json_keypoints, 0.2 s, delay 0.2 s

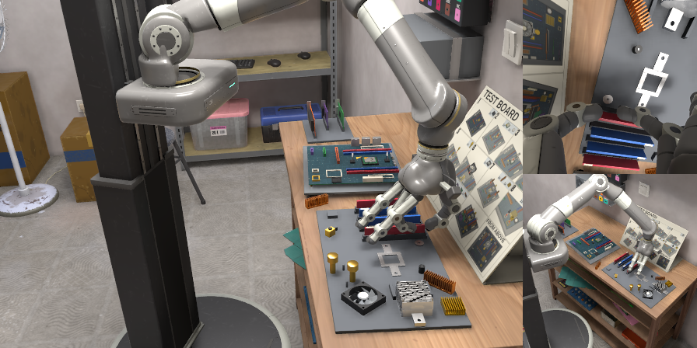R 651 -61 48, -6 -4 -100, -84 -54 7, 21, tips 0 -23 158, 30 124 157, 0 21 160, -30 125 157. Base. Camera 713 -1104 717, -33 83 -46, 94 34 -7
{"arm": {"points": [658.4, -56.6, 167.4, 668.2, -49.9, 46.3, 634.1, -72.0, 49.2], "thumb": [0.0, -23.4, 157.7], "index": [30.3, 124.5, 156.9], "middle": [0.0, 20.5, 159.7], "ring": [-30.3, 124.9, 156.5]}, "base": [0.0, 0.0, 0.000]}

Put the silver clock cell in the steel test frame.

{"arm": {"points": [657.5, -57.1, 135.3, 668.2, -51.0, 14.2, 633.7, -72.9, 17.0], "thumb": [0.0, -23.3, 157.8], "index": [30.3, 124.5, 156.8], "middle": [0.0, 20.6, 159.6], "ring": [-30.3, 124.9, 156.4]}, "base": [0.1, 0.0, 0.000]}
